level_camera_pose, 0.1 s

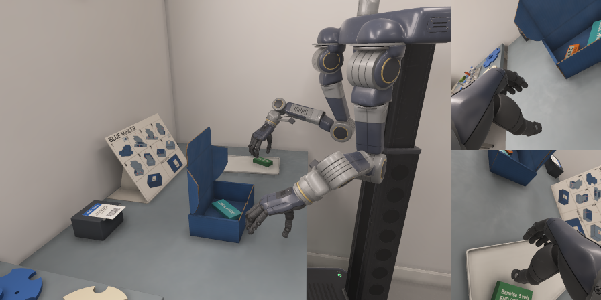R 163 493 1282, -5 100 6, -78 0 -62, 61, tips 15 8 125, 21 84 125, 4 85 125, -13 85 122, -27 87 110. L 103 460 640, -17 98 3, 97 18 -18, 72, tips 15 -3 125, 21 -90 126, 4 -91 125, -13 -92 121, -27 -93 108. Base. Camera 1388, -1 35 94, 100 3 0
R541623570495600506422500438061t500500500i500500500m500500500r500500500l500500500 L526615410483598503597518482072t500500500i500500500m500500500r500500500l500500500 B500500500

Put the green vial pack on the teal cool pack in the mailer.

R544626583498600503426501432061l500501500 Lt500501500
